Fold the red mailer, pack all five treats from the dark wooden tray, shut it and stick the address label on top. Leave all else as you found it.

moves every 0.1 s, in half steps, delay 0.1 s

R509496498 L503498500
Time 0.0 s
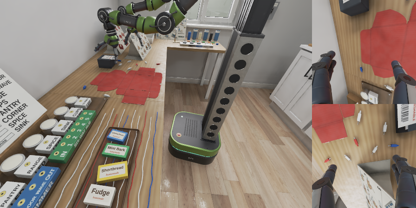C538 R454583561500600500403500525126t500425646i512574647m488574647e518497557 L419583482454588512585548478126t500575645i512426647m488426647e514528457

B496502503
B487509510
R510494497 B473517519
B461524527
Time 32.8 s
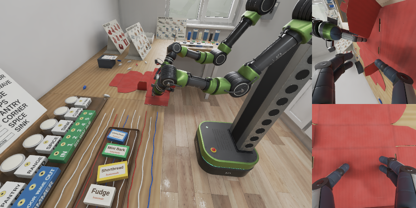C538 R505621477455588511507491599070t500456646i512543647m488543647e615586505 L499608435482537591472587459048t500533645i512467646m488467646e599582399

L364524554t500505502i500498501m500498501
L393518585
L428506606498498504500
L475496594498502507500
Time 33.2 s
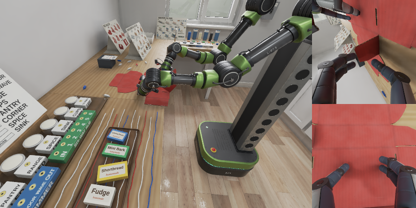C538 R505621477455588511506491599070t500456646i512543647m488543647e615586505 L477611441476533591466585460039t500528645i512472646m488472646e583568401

L513486561497508515500
L538478526497518525500
L549470504498526532500
L555468495498530540500
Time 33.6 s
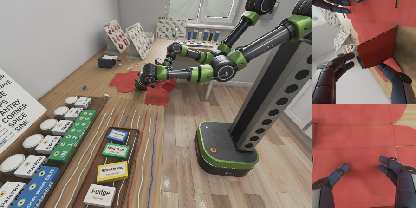C538 R505621477455589511506491599070t500456645i512543647m488543647e615586505 L476609452477533592457581460045t500533646i512470646m488470646e583569406

L559472491500532541500
L564478490501534543500t500497499
L565482489502534542500
L566488486502532542500t500495499
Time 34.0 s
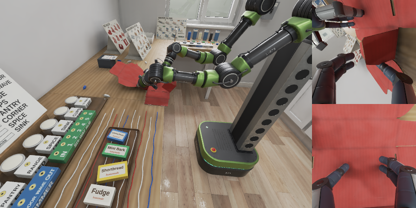C538 R505621477455589511506491599070t500456646i512543647m488543647e615586505 L484604451486529595434568469047t500534646i512470646m488470646e591576404

L566494486504530540500
L567500485503526539500t500495500
L567506488502522534500
L568510489501516527500t500496500
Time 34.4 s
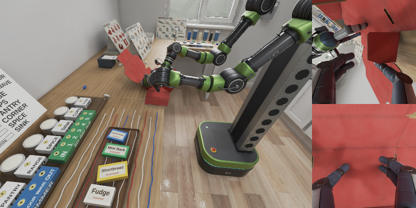C538 R505621477455589511506491599070t500456646i512543647m488543647e615586505 L493602449494527596418554480045t500532645i512470646m488470646e597580402

L567514491501510520500
L551512493
L532510495
Lt500499500
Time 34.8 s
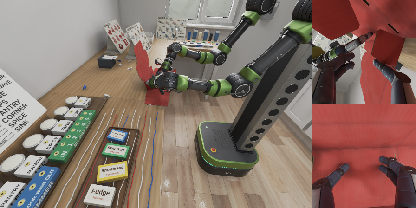C538 R505621477455588511507491599070t500456646i512543647m488543647e615586505 L502603448497526596411542485043t500530646i512470646m488470646e606586402

hold
Lt500501500
hold
L501504502t500504500i500497501m500497501
L481502505501498494500t500513500i500489501m500489501
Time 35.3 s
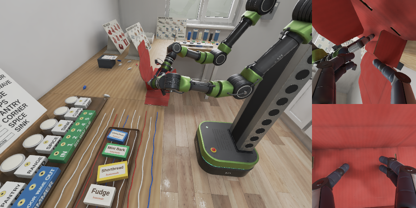C538 R505621477455588511507491599070t500456646i512543647m488543647e615586505 L504603447497526597410541486043t500530645i512470646m488470646e607587402

L456500509500496490500t500517499i500487500m500487500
L436500513500490477500t500518499
L426502516499482463500t500516499
L422508518498476453500t500513499i500498500m500498500
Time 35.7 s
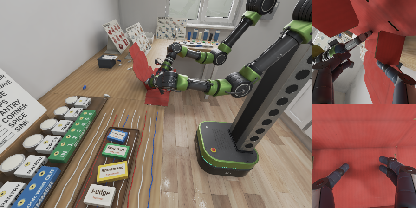C538 R505621477455588511507491599070t500456646i512543647m488543647e615586505 L499602448496526597412544485065t500541645i512459647m488459647e603584402

L422512518497470448500t500509500
L424510517498472453500t500505500
L428500516499474460500t500501501
L445462508499482473500t500498501
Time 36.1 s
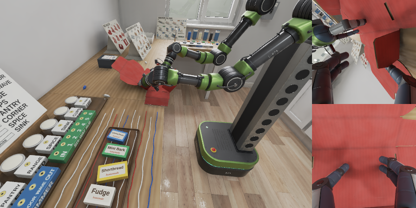C538 R505621477455589511506491599070t500456646i512543647m488543647e615586505 L487602451490528595426562474078t500552644i512457647m488457647e592577403

L466424499502486483500t500494501
L501420494517472479500t500493501
L529438495535450467500t500494500
L550464496552432453500t500496500
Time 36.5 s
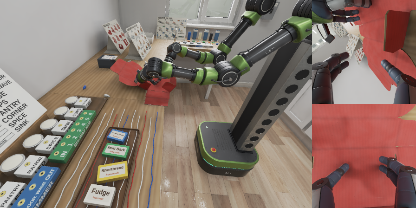C538 R505621477455589511506491599070t500456646i512543647m488543647e615586505 L480594451484528595438572468074t500548645i512457647m488457647e586572404

L559474497563424445500
L563478499568422441500
R507520505t500499500 L564478500570424437500
R511486517510502500500 L564478500569424435500
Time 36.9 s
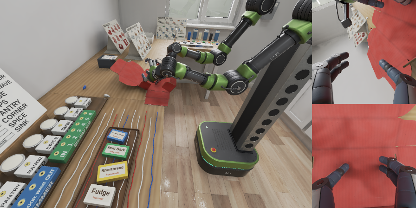C538 R505621477455588511507491599070t500456646i512543647m488543647e615586505 L489588450450508586476594477071t500545645i512457647m488457647e607587405

R517444535510506503500 L562476501569426435500
R531406549509506508500 L562478504567430434500
R544378559506506513500t500501500 L563478511567432434500
R573386567505500516500t500501500 L558488525565434431500
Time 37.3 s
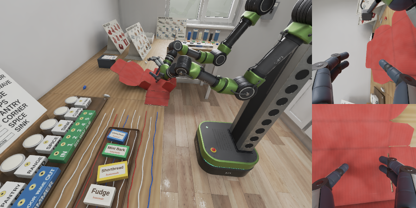C538 R507615481454588514509488599071t500455645i512543647m488543647e616587506 L496585450425503566508599506070t500544645i512457647m488457647e619592407

R594406571505494519500 L549500535562436427500
R603436569513476526500 L535514544559438423500
R601460563523458533500 L526524546556436420500
R592480552534442537500 L516534543554434416500
